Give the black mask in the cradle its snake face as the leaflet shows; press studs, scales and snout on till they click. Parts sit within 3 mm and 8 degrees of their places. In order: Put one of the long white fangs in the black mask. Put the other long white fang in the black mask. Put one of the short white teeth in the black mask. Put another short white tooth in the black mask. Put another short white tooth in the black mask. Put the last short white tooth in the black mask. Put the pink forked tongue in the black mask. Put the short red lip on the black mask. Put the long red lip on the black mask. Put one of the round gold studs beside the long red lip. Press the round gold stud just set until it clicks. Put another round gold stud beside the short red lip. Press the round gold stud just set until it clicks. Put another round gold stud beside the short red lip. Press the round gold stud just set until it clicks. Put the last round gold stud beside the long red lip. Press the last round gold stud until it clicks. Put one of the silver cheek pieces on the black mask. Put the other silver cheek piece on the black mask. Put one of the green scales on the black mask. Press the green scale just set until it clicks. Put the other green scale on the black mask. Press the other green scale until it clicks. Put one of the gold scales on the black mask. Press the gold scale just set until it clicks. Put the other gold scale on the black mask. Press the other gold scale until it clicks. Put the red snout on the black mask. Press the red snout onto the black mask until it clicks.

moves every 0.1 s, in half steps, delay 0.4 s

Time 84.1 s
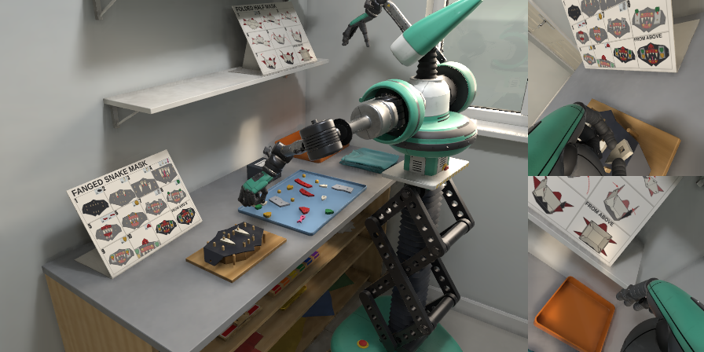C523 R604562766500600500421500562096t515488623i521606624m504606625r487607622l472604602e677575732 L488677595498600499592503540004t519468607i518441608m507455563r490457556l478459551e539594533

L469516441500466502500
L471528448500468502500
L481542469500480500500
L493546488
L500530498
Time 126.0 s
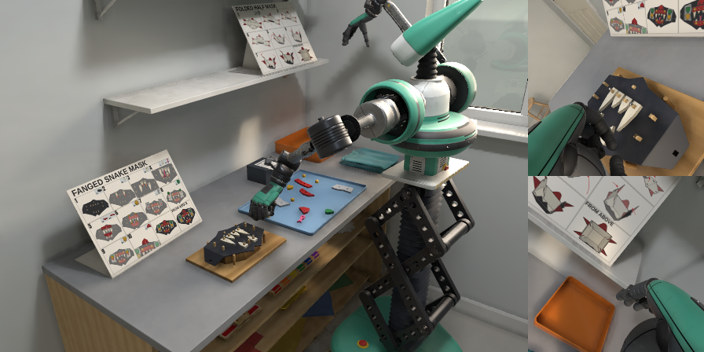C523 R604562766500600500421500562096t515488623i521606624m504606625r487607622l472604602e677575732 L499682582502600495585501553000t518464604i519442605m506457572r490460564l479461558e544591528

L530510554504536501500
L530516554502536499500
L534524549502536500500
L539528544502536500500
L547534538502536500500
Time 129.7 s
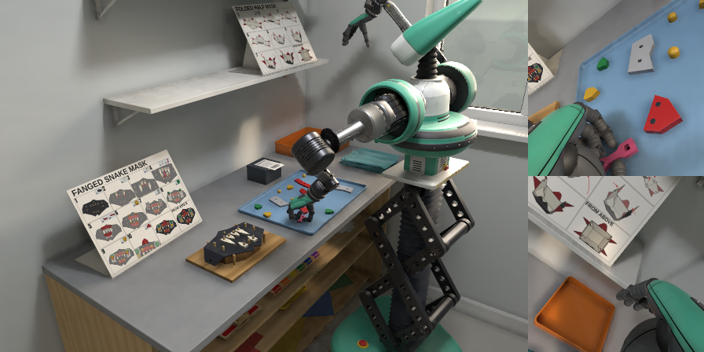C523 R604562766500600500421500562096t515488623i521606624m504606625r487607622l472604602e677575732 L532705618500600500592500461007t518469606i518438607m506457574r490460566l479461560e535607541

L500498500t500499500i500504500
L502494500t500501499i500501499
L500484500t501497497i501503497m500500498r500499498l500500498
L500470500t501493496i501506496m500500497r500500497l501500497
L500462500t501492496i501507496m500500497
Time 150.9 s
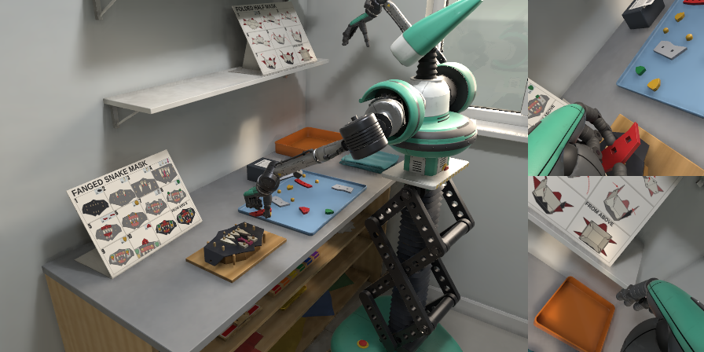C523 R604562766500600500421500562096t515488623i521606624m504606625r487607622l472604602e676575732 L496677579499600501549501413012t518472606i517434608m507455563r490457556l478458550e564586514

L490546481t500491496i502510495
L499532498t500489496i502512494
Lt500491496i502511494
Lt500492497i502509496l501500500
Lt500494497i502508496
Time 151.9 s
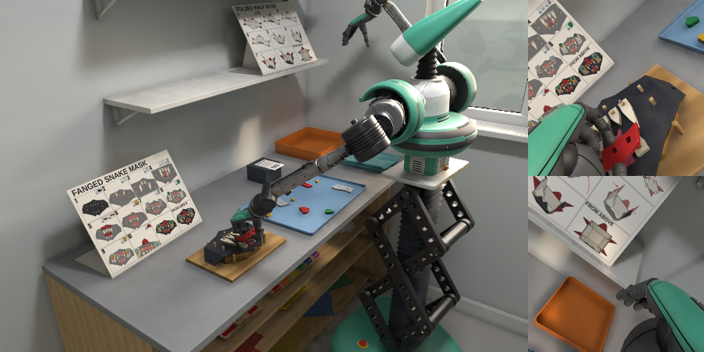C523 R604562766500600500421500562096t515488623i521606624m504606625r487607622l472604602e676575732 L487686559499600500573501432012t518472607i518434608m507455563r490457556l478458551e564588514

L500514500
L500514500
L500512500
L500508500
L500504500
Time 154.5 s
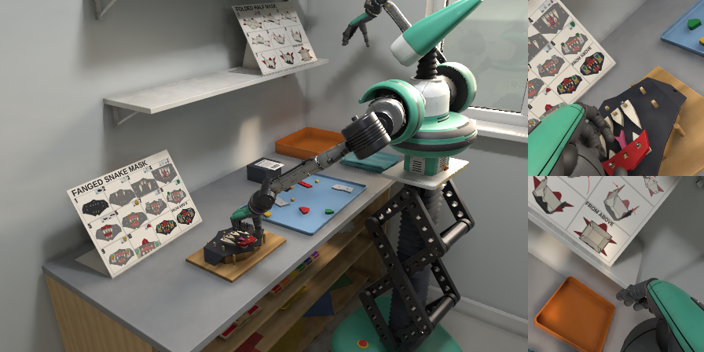C523 R604562766500600500421500562096t515488623i521606624m504606625r487607622l472604602e676575732 L487684559501600500574499433019t517477607i517430607m507456573r490460565l479462557e564586514

L572478552e505430512
L571488556500498498500l500499501e504452509
L556494550500496498500e518496494
L545496546
L550500551500494500500
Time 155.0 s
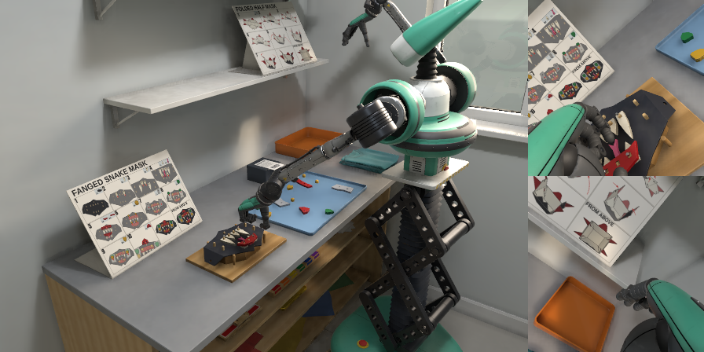C523 R604562766500600500421500562096t515488623i521606624m504606625r487607622l472604602e676575732 L495678565500600500576499435018t517477607i517430607m507457574r490460566l479461559e567578514

L558500569500490500500
L555498589500482500500
L541500602500474500500
L525500604500470500500
L507500598500466500500
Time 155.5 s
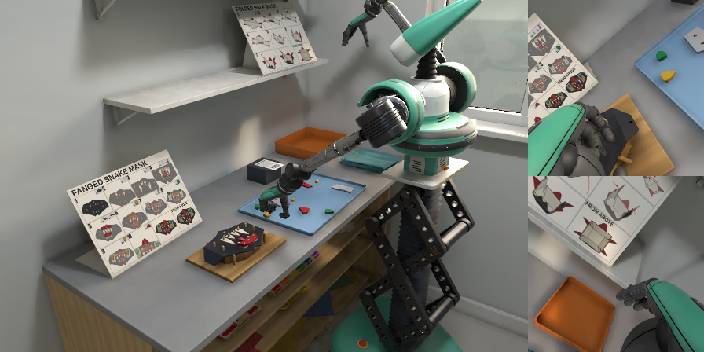C523 R604562766500600500421500562096t515488623i521606624m504606625r487607622l472604602e677575732 L510677578501600499578499438018t517477607i517430607m506457575r490460566l478461560e573577512

L495500591498462500500e367516575
L489500590498460500500e360500598
L490500594500462500500
L491498599500462500500
L492496603498462500500
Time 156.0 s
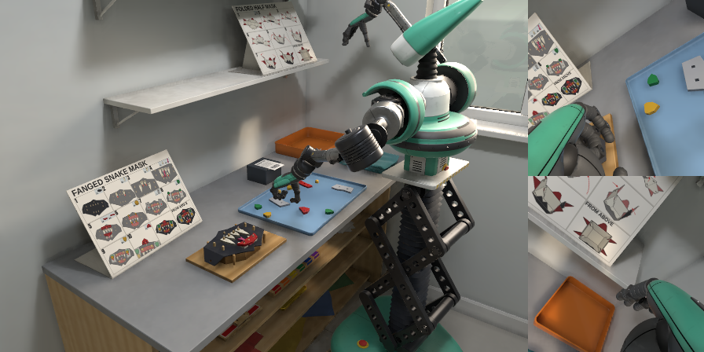C523 R604562766500600500421500562096t515488623i521606624m504606625r487607622l472604602e677575732 L518677605500600500592500460018t517477607i517430607m507457575r490460566l478461560e561594516

L497496608498466500500
L507496611500470502500
L517496609500474502500e466506642
L526498609500478500500e483506640
L532500606500482500500e497510633
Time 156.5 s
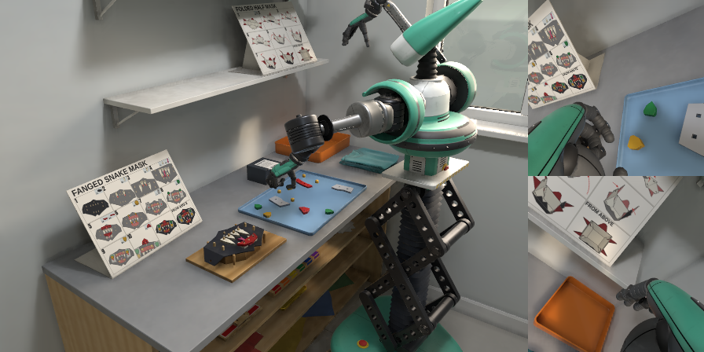C523 R604562766500600500421500562096t515488623i521606624m504606625r487607622l472604602e677575732 L515676631501600500600499495018t517477607i517430607m507457575r490460566l478461560e529595548

L539504604500484500500e510508630
L546508599500484500500e521514620
L551510598500486502500e532522615
L554522593500486500500e542530609
L555534589502482500500e554536603
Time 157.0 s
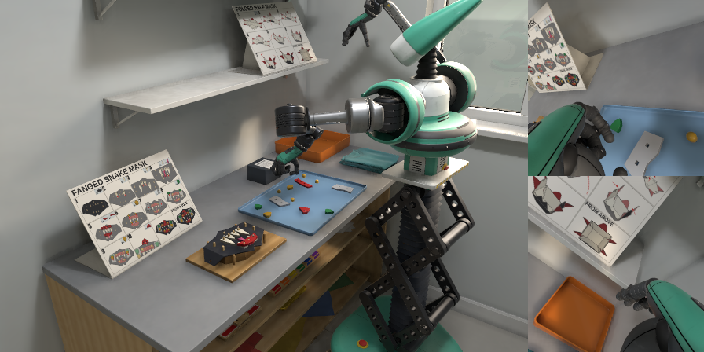C523 R604562766500600500421500562096t515488623i521606624m504606625r487607622l472604602e677575732 L521677660500600500599500517018t517477607i517430607m507457575r490460566l478461560e522597585

L550548584502476500500
L542556576502472500500
L527562560502468500500
L514558546501470502500
L503546531501474502500
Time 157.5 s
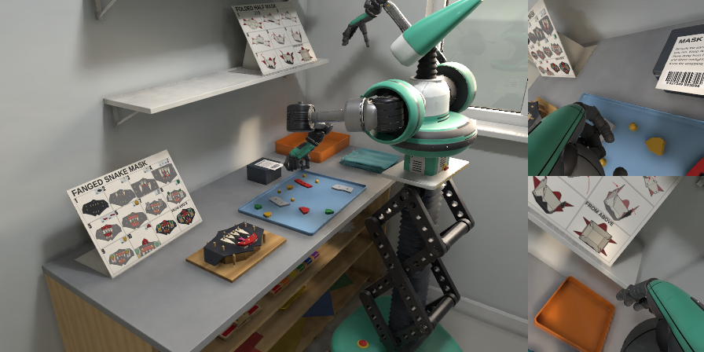C523 R604562766500600500421500562096t515488623i521606624m504606625r487607622l472604602e677575732 L535683685500600499595500532018t517477607i517430607m507457575r490460566l478461560e531603616

L498530518504482501500e541530520
L496514507
hold
hold
hold
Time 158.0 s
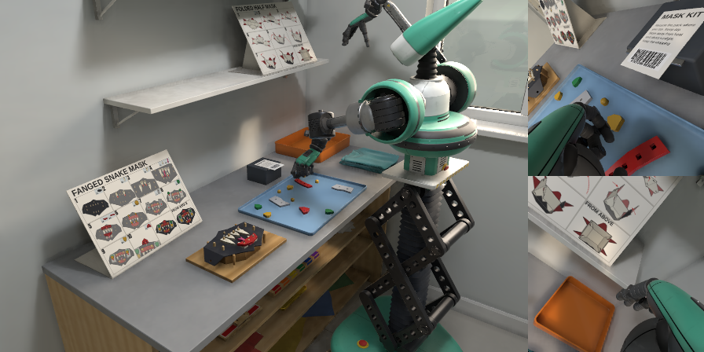C523 R604562766500600500421500562096t515488623i521606624m504606625r487607622l472604602e677575732 L541697698500600499583501556018t517477607i517430607m507457575r490460566l478461560e552616635

hold
L500510498
L500522498
L500528498e516524500
L500526498e518526500
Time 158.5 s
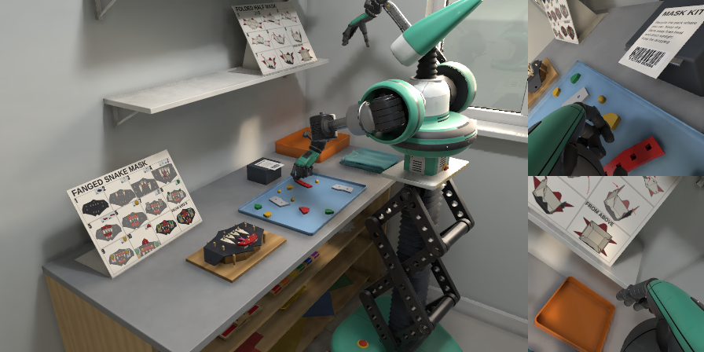C523 R604562766500600500421500562096t515488623i521606624m504606625r487607622l472604602e677575732 L540698699500600500582500557018t517477607i517430607m507457575r490460566l478461560e554618635

L502522499e516520500
L500516500e512514501
L500510500
hold
hold
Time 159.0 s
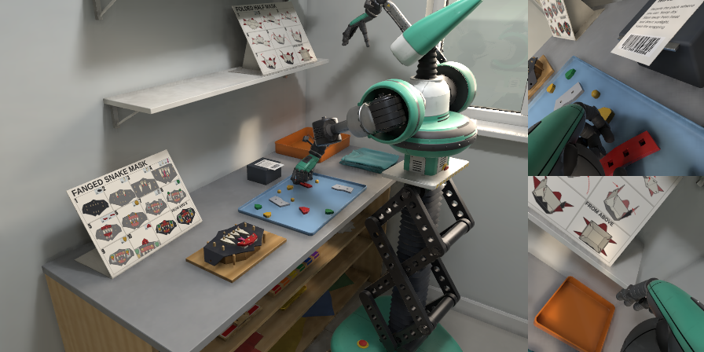C523 R604562766500600500421500562096t515488623i521606624m504606625r487607622l472604602e677575732 L540704699500600500582500558018t517477607i517430607m507457575r490460566l478461560e557622635

hold
Lt501495500i501504501
L502500499
Li501504501
Li500505500
Lt500499500i500505500
L500500500t500502500i499500500
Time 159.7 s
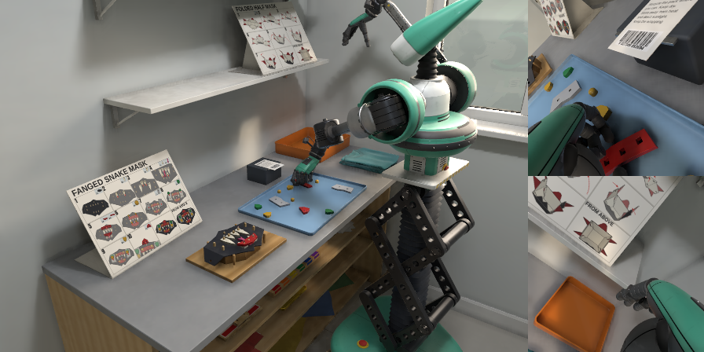C523 R604562766500600500421500562096t515488623i521606624m504606625r487607622l472604602e677575732 L540706699500600500582500558017t517476606i517430607m507457575r490460566l478461560e558624635

L500494500t500497498i501504498m500500498r500500499l501500499e499506496
L500484500t501490496i502508496m500500497r500500497l501500497e494506492
L500470498t501486494i502512494m500500497
L500462500m500500497r500500497
L500472500t501485494i502514494m500500497r500500497l500500498
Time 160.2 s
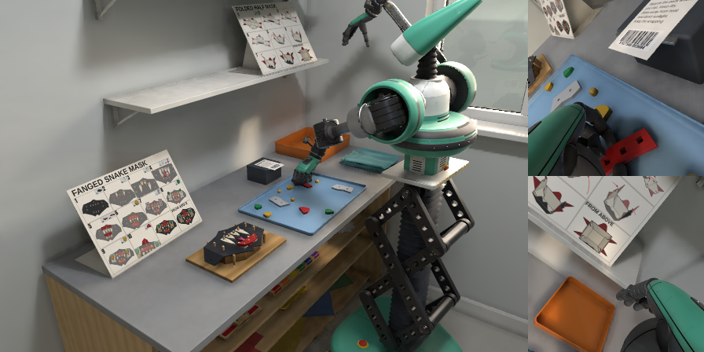C523 R604562766500600500421500562096t515488623i521606624m504606625r487607622l472604602e677575732 L541706698500600500582500557011t517473607i518436608m507457574r490460566l478461560e558624635

Lm500500497l500500498
Li503515493m500500497r500500497l501499498
L500500500m500500497r500500497l501499498
L498496500500502500500
L484474498500506500500m500500497r500499498l500500498
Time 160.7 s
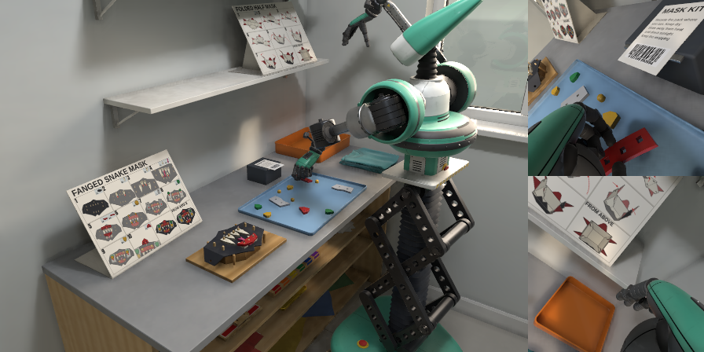C523 R604562766500600500421500562096t515488623i521606624m504606625r487607622l472604602e677575732 L541699698500600500582500557009t518471606i518436607m507457570r490460562l479461556e554623633

L466450494500512500500
L453436472500520500500
L449436447498528500500m500499498r499499499l500499499
L446450424500534500500e411466401
L448468407500536500500e418466386
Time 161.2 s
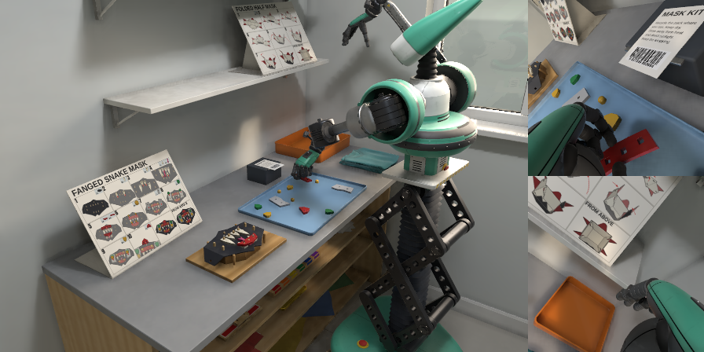C523 R604562766500600500421500562096t515488623i521606624m504606625r487607622l472604602e677575732 L539697698500600500583500556009t518471607i519437608m507457566r491460558l479460553e553622632

L450484400499534498500m500499499r500499499l500499499e434470380
L450494400499532498500e450474375
L447492403500530498500e464472376
L445494403500528500500e476470377
L443492404500526500500
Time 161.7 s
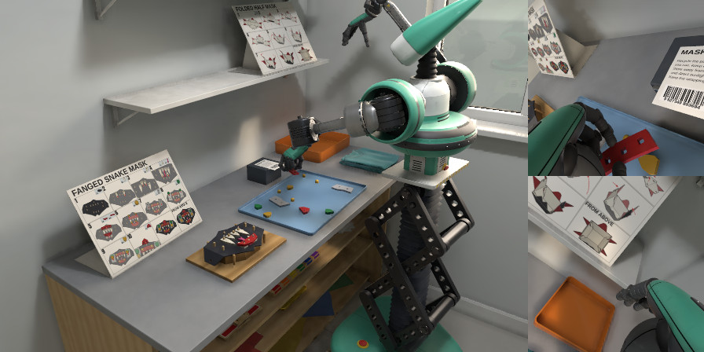C523 R604562766500600500421500562096t515488623i521606624m504606625r487607622l472604602e677575732 L526683684499600501595500532010t518471607i519437608m507456563r490459557l479459552e532614611

L445492403498524500500
L447494403500522498500
L447496403500520498500
L447498401500520500500
L450496400502520500500
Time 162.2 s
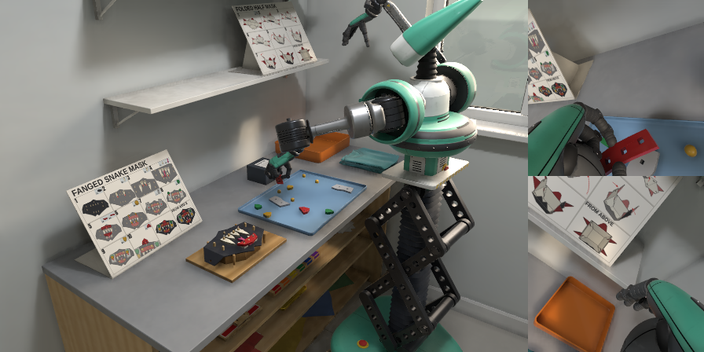C523 R604562766500600500421500562096t515488623i521606624m504606625r487607622l472604602e676575732 L511681658500600501600500505010t518471607i519437608m507455562r490458556l478458551e523606578

L450498398502522500500
L452500400500526500500
L454504399500528500500
L454504399502528500500
L457504397502528500500
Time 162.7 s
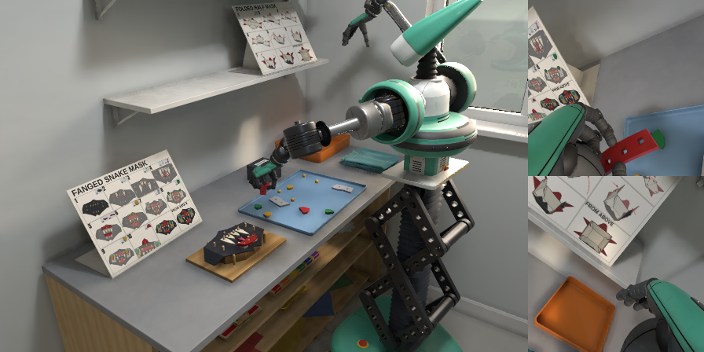C523 R604562766500600500421500562096t515488623i521606624m504606625r487607622l472604602e676575732 L497680631501600501599499485010t518471607i519437608m507455562r490458556l478458551e530599547

L457506397502530500500
L457508397502528500500e537484466
L456508399502526500500e528490478
L459508406500522500500
L461510413500518500500
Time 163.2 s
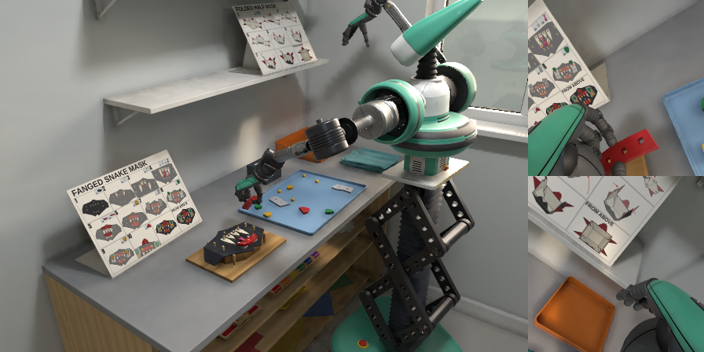C523 R604562766500600500421500562096t515488623i521606624m504606625r487607622l472604602e676575732 L484681604501600501592499461010t518471607i519437608m507455562r490458556l478458551e544592528

L471516433500514502500
L480526456501510502500
L491520479
L497508493
hold
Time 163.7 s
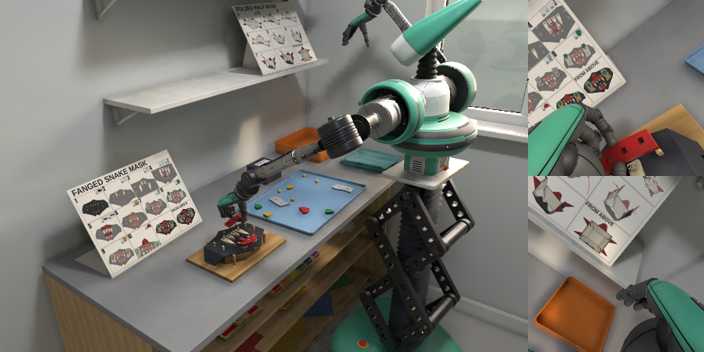C523 R604562766500600500421500562096t515488623i521606624m504606625r487607622l472604602e677575732 L473683578502600501581499442010t518471607i519437608m507455562r490458556l478458551e550589523

hold
L502502500496496499500
L502504500496492499500
L500508502498494501500
L500512500
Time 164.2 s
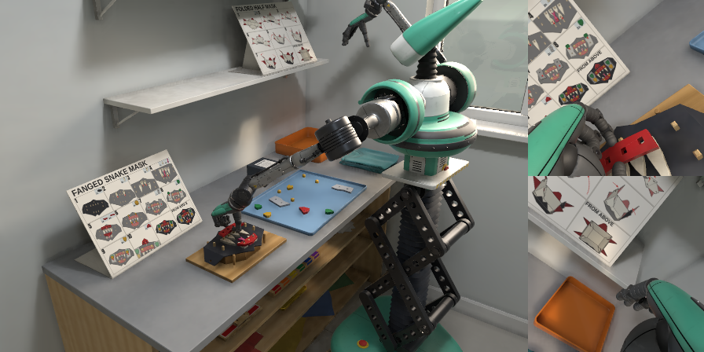C523 R604562766500600500421500562096t515488623i521606624m504606625r487607622l472604602e677575732 L470687572501600502579500438010t518471607i519437608m507455562r490458556l478458551e549590523

L500514500
L500514500
L500512500
L500510500
L500506500
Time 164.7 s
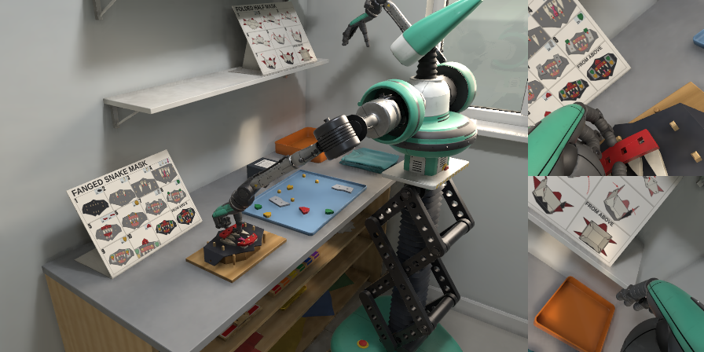C523 R604562766500600500421500562096t515488623i521606624m504606625r487607622l472604602e677575732 L471689572501600500581499441010t518471607i519437608m507455562r490458556l478458551e548590524

hold
hold
Lt501492497i501508497
L500500500t500501500i500501500
Li500499500
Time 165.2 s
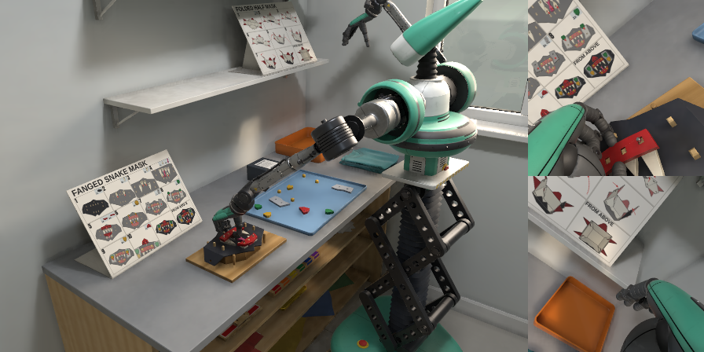C523 R604562766500600500421500562096t515488623i521606624m504606625r487607622l472604602e677575732 L471691572501600500581499441010t518471607i519437608m507455562r490458556l478458551e547591525

Lt500502500i500498500
Lt500502500i500498500
L500498500t500503501i500497500
L500486500t500503500i500497500
L500474498t499501500i499497500m500501504r500501502l500501501
L500470498t500500499m500501506r500502506l501502505
L500470500i499500499l500501503
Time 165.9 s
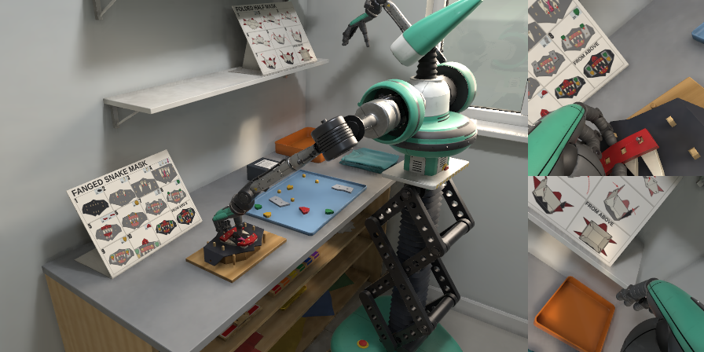C523 R604562766500600500421500562096t515488623i521606624m504606625r487607622l472604602e677575732 L471691572501600500581499441013t517473607i518435608m507455562r490458556l478458551e547591525

L500470502m500500506l500501506
L502472500m500500506r500500502l500501504
L500472500r500500502
L500472500m500500503r500500502
L500482500r500500502l501500501
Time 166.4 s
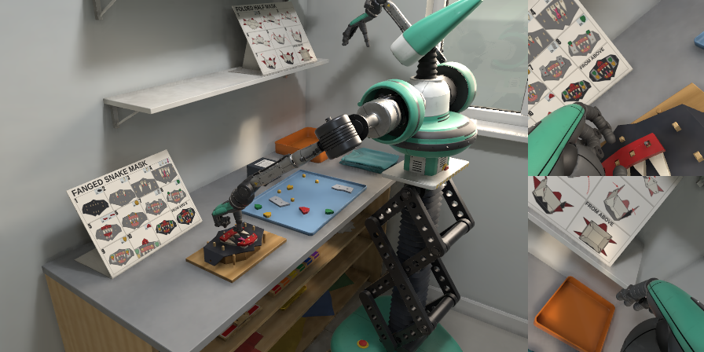C523 R604562766500600500421500562096t515488623i521606624m504606625r487607622l472604602e677575732 L471686571501600500581499441016t517475607i517431608m507456567r490460561l479460555e549589523

Lr500500502
Lr500500502
hold
L500498500
L500498500t500502504i499496506m499501504
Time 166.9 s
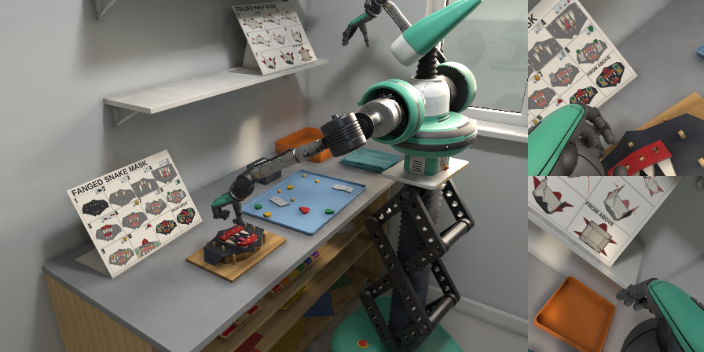C523 R604562766500600500421500562096t515488623i521606624m504606625r487607622l472604602e677575732 L471679571501600500581499441016t517475607i517432607m507456574r490460564l478461559e552587521

Lt500511513i500484515m499496522
Lt500524517i502472517m498472544
Lt498531512i504471509m499448544
Lt500526504i506480501m498448527
Lt498514499i505491499m503463507
Lt499506499m502482501
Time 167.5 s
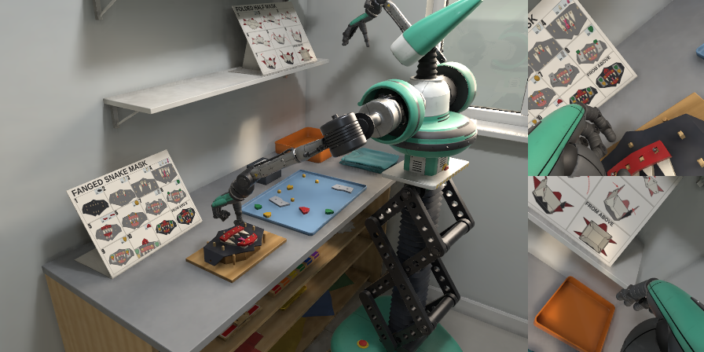C523 R604562766500600500421500562096t515488623i521606624m504606625r487607622l472604602e677575732 L471679572501600500581499441028t518481615i516421619m506456588r490460566l479461559e552587521

Lm502492500
hold
L503498503t500497501i500506501m500503500
L517494523t500492502i500512501m500509500
L533492543500498500500t500487502i500514501m500511500
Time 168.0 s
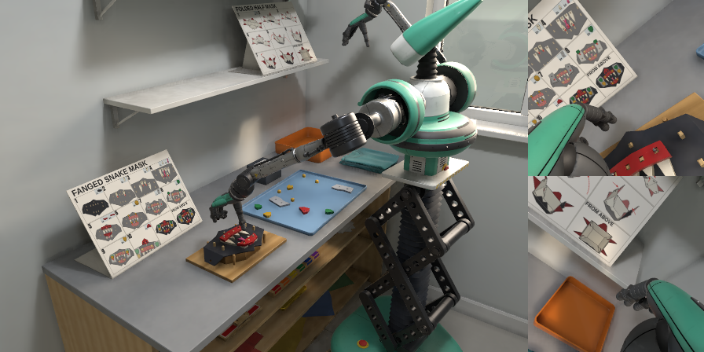C523 R604562766500600500421500562096t515488623i521606624m504606625r487607622l472604602e677575732 L471679572501600500581499441096t515512623i523394624m506395626r490460566l479461559e552587521

L550494559499490498500t500486501i500512500m500511500e507494496
L560496566499482498500t500490500i500511500m500511500e510504492
L565498573500474500500t500492499i500511500m500512500
L565498583500468502500t500491500i500511500m500512500
L558502594500468500500t500490500i500512500m500512500
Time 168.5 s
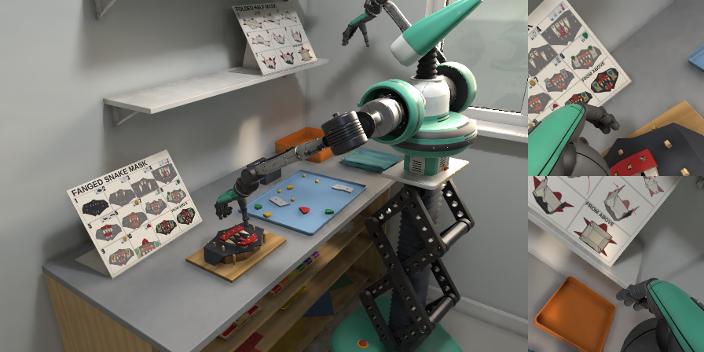C523 R604562766500600500421500562096t515488623i521606624m504606625r487607622l472604602e677575732 L475678578501600500582499442081t515502625i523408626m506404626r490460566l479461559e552586521

L546498601502470500500t500490500i500512500m500512500
L536498607500476500500t500491500i500506500m500513500
L528500609500482500500t500490500i500506500m500506500
L519504611500490500500t500490500m500506500
L513506610t500495499i500506499m500503499
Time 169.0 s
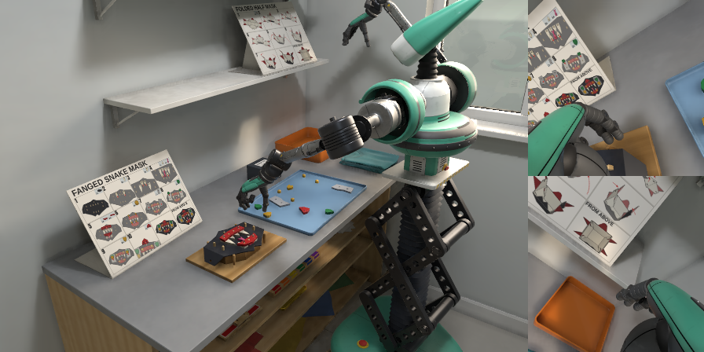C523 R604562766500600500421500562096t515488623i521606624m504606625r487607622l472604602e677575732 L492678600501600500594499465048t515487625i523426626m506422626r490460566l479461559e550589522

L512508612500504500500t501484495i499510497m500511496r500500498l500500498
L513514610500510502500t500496499i500501499m500502499r500499500l500500501e453522594
L517518609500516502500t501488497i500503499m500505499r500500498l500500499
L522520608500520502500t499506502i501494502m500495502r500500501l500500501
L529526603500522500500
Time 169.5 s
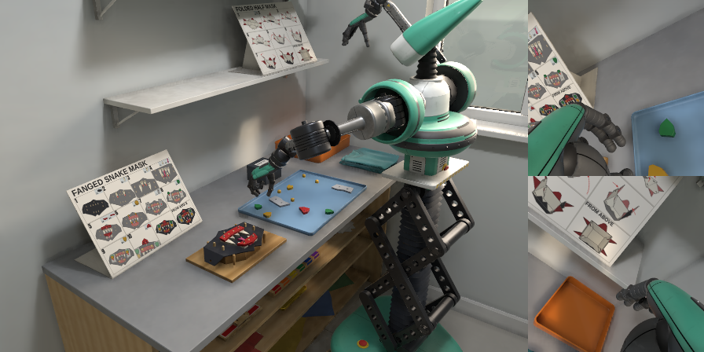C523 R604562766500600500421500562096t515488623i521606624m504606625r487607622l472604602e677575732 L498679629501600500597499475025t515474624i523435625m506433625r490460566l479461559e533597541

L536532599502524500500
L541536594502526500500e494526579
L545536589502526500500e498522576
L542532574502522500500e503520564
L534526557502518500500
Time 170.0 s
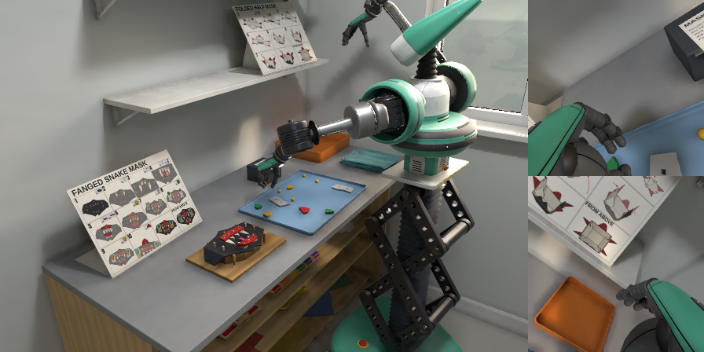C523 R604562766500600500421500562096t515488623i521606624m504606625r487607622l472604602e677575732 L504685658500600499592499460022t515471624i524434625m506434625r490460566l479461559e524604566

L521518534500512502500
L509506513
L501500502502500500500
hold
hold
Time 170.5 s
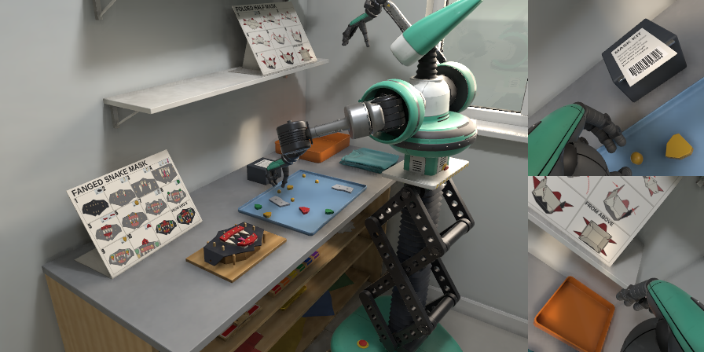C523 R604562766500600500421500562096t515488623i521606624m504606625r487607622l472604602e677575732 L514693678500600500582500442024t515473624i524434626m506434625r490460566l479461559e524610585

L498506500
L496518499
L496526499
L498528500
L500524500
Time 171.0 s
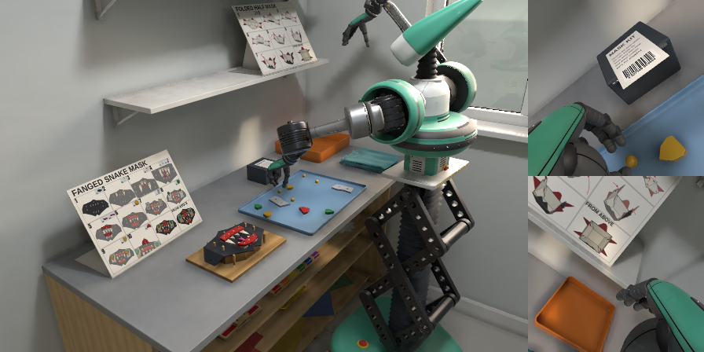C523 R604562766500600500421500562096t515488623i521606624m504606625r487607622l472604602e677575732 L515694679500600500581500442024t515473624i524434626m506434625r490460566l479461559e524611586

L500518500
L500512500
hold
hold
hold
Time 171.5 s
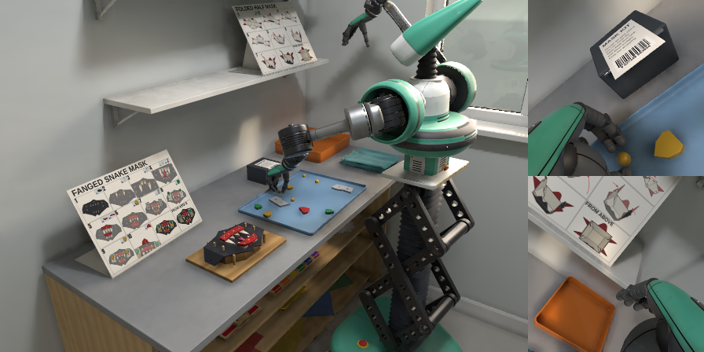C523 R604562766500600500421500562096t515488623i521606624m504606625r487607622l472604602e677575732 L514700679500600500581500442024t515473624i524434626m506434625r490460566l479461559e525614588

L500504500t500497500i500504500m500503500
L500502500t500495500i500506500m500505500
hold
Lt500496500i500506500m500505500
L500502498t500496500i500506500m500505500
L500500498i500506500m500505500
L500494498t500496500i500507499m500505500
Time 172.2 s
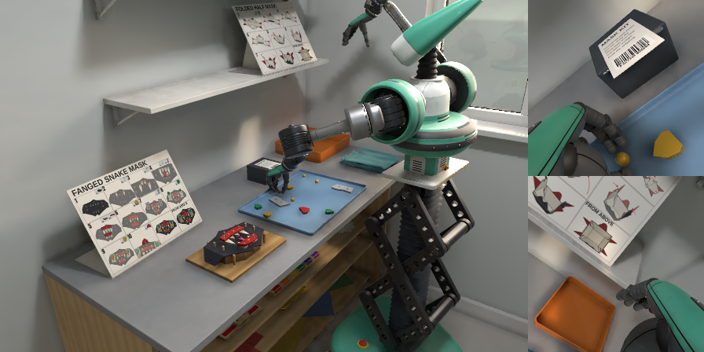C523 R604562766500600500421500562096t515488623i521606624m504606625r487607622l472604602e677575732 L514701679500600500581500442020t515472624i524436626m506436625r490460566l479461559e525614588

L502486499t500499500i500503499m500501500
L500470500t501493498i499503498m500502498r500500499
L500462500t502488496i498504498m500503497r500500497l500500497e493478494
L500472500t502485495i498506498m500505497l501500497
Lt502487496r500500497
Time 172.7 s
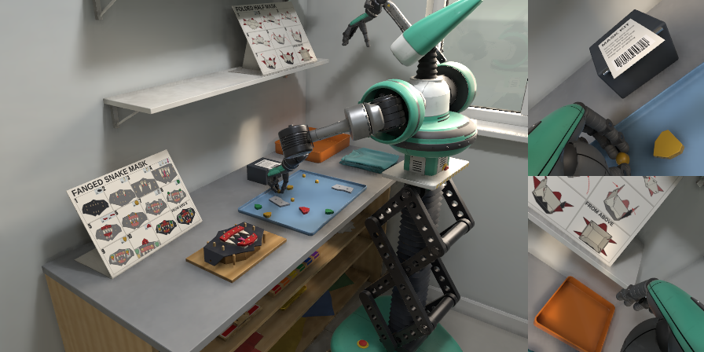C523 R604562766500600500421500562096t515488623i521606624m504606625r487607622l472604602e677575732 L514700679500600500581500442010t515468625i524444626m506443626r490460566l479461559e525614588

Li498508497r500500497l501499498
Ll500500498
L499496496t501488496r500500497l500500498
L491482475r500500497l500500498
L482466453
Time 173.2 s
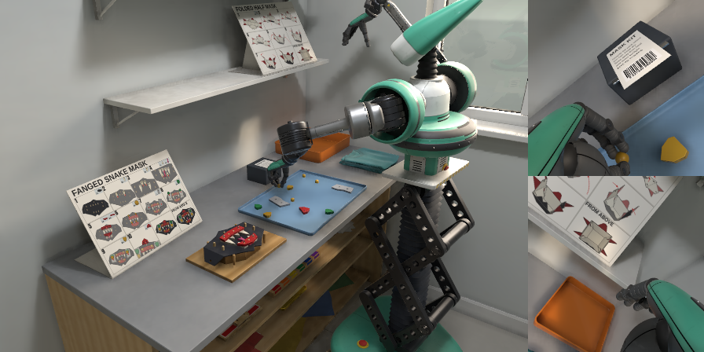C523 R604562766500600500421500562096t515488623i521606624m504606625r487607622l472604602e677575732 L514694679500600500581500442008t515466624i524443626m506443625r490460563l479461557e524611586

L475452432r500499498l500499498
L472444419500502500500
L469444413
L468446410r499499499l500499499
L466454408
